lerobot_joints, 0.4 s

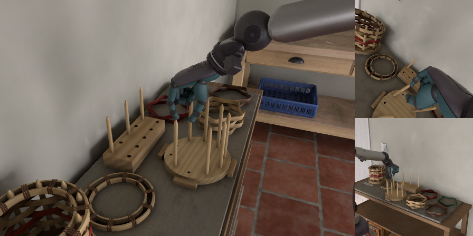R joints -26 11 -20 97 9 31 -7, 580 95 186, 8 1 -100, 99 15 8, 7, tips 20 28 125, 21 65 125, 6 35 74, -9 33 67, -20 34 60. Torso joints 581. Base. Camera 390 637 525, 31 -80 -52, -93 -36 1
{"j1.pos": -26.1, "j2.pos": 11.2, "j3.pos": -20.1, "j4.pos": 97.0, "j5.pos": 8.7, "j6.pos": 31.2, "j7.pos": -6.6, "grip.pos": 7, "thumb_x.pos": 20.0, "thumb_y.pos": 28.2, "thumb_z.pos": 124.6, "index_x.pos": 20.8, "index_y.pos": 64.9, "index_z.pos": 125.0, "middle_x.pos": 5.6, "middle_y.pos": 34.9, "middle_z.pos": 74.2, "ring_x.pos": -9.3, "ring_y.pos": 32.7, "ring_z.pos": 67.3, "little_x.pos": -19.9, "little_y.pos": 34.1, "little_z.pos": 60.4, "t1.pos": 581.2, "forward.pos": 0.0, "left.pos": 0.0, "turn_left.pos": 0.0}

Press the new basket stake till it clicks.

{"j1.pos": -25.6, "j2.pos": 12.0, "j3.pos": -19.7, "j4.pos": 98.9, "j5.pos": 9.5, "j6.pos": 29.0, "j7.pos": -7.5, "grip.pos": 7, "thumb_x.pos": 20.3, "thumb_y.pos": 28.7, "thumb_z.pos": 124.6, "index_x.pos": 21.8, "index_y.pos": 66.1, "index_z.pos": 125.3, "middle_x.pos": 5.6, "middle_y.pos": 34.9, "middle_z.pos": 74.1, "ring_x.pos": -9.5, "ring_y.pos": 32.7, "ring_z.pos": 67.4, "little_x.pos": -19.3, "little_y.pos": 34.2, "little_z.pos": 60.3, "t1.pos": 580.7, "forward.pos": 0.1, "left.pos": 0.0, "turn_left.pos": 0.0}
